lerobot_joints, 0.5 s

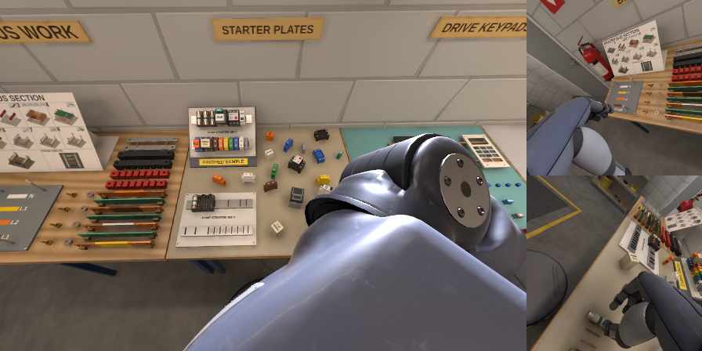R joints -61 12 39 118 81 -66 -90, 105 -364 52, 0 1 -100, 68 73 1, 8, tips 15 30 124, 15 63 125, 7 44 74, -10 40 66, -22 39 60. L joints 43 60 -11 118 62 -101 30, 494 359 431, 0 0 -100, -100 0 0, 96, tips 15 12 123, 21 -106 124, 4 -106 125, -13 -107 122, -28 -104 102. Torso joints 910. Base. Head -44 57. Camera 100 -48 727, 39 -37 -84, -69 -72 0
{"right_j1.pos": -61.3, "right_j2.pos": 11.9, "right_j3.pos": 38.7, "right_j4.pos": 118.1, "right_j5.pos": 81.5, "right_j6.pos": -65.9, "right_j7.pos": -90.3, "right_grip.pos": 8, "right_thumb_x.pos": 15.4, "right_thumb_y.pos": 30.4, "right_thumb_z.pos": 124.1, "right_index_x.pos": 15.2, "right_index_y.pos": 62.9, "right_index_z.pos": 125.1, "right_middle_x.pos": 6.7, "right_middle_y.pos": 43.5, "right_middle_z.pos": 73.9, "right_ring_x.pos": -9.9, "right_ring_y.pos": 39.9, "right_ring_z.pos": 65.8, "right_little_x.pos": -21.5, "right_little_y.pos": 38.7, "right_little_z.pos": 59.9, "left_j1.pos": 43.3, "left_j2.pos": 60.1, "left_j3.pos": -10.5, "left_j4.pos": 117.7, "left_j5.pos": 62.0, "left_j6.pos": -100.8, "left_j7.pos": 29.6, "left_grip.pos": 100, "left_thumb_x.pos": 15.0, "left_thumb_y.pos": 12.0, "left_thumb_z.pos": 123.1, "left_index_x.pos": 21.1, "left_index_y.pos": -105.6, "left_index_z.pos": 124.2, "left_middle_x.pos": 4.0, "left_middle_y.pos": -106.2, "left_middle_z.pos": 125.3, "left_ring_x.pos": -12.6, "left_ring_y.pos": -106.9, "left_ring_z.pos": 121.5, "left_little_x.pos": -28.1, "left_little_y.pos": -104.4, "left_little_z.pos": 102.2, "t1.pos": 909.6, "forward.pos": 0.0, "left.pos": 0.0, "turn_left.pos": 0.0, "pan.pos": -44.0, "tilt.pos": 57.5}

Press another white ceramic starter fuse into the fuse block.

{"right_j1.pos": -60.3, "right_j2.pos": 12.1, "right_j3.pos": 37.5, "right_j4.pos": 115.7, "right_j5.pos": 80.9, "right_j6.pos": -65.1, "right_j7.pos": -91.7, "right_grip.pos": 8, "right_thumb_x.pos": 15.4, "right_thumb_y.pos": 30.3, "right_thumb_z.pos": 124.1, "right_index_x.pos": 15.2, "right_index_y.pos": 63.1, "right_index_z.pos": 125.0, "right_middle_x.pos": 6.7, "right_middle_y.pos": 43.4, "right_middle_z.pos": 73.9, "right_ring_x.pos": -9.9, "right_ring_y.pos": 39.9, "right_ring_z.pos": 65.7, "right_little_x.pos": -21.3, "right_little_y.pos": 38.7, "right_little_z.pos": 60.0, "left_j1.pos": 43.4, "left_j2.pos": 60.0, "left_j3.pos": -10.6, "left_j4.pos": 117.7, "left_j5.pos": 61.9, "left_j6.pos": -100.9, "left_j7.pos": 29.6, "left_grip.pos": 100, "left_thumb_x.pos": 15.0, "left_thumb_y.pos": 12.0, "left_thumb_z.pos": 123.1, "left_index_x.pos": 21.1, "left_index_y.pos": -105.6, "left_index_z.pos": 124.2, "left_middle_x.pos": 4.0, "left_middle_y.pos": -106.2, "left_middle_z.pos": 125.3, "left_ring_x.pos": -12.6, "left_ring_y.pos": -106.9, "left_ring_z.pos": 121.5, "left_little_x.pos": -28.1, "left_little_y.pos": -104.4, "left_little_z.pos": 102.2, "t1.pos": 909.7, "forward.pos": 0.0, "left.pos": 0.0, "turn_left.pos": 0.0, "pan.pos": -44.0, "tilt.pos": 57.5}
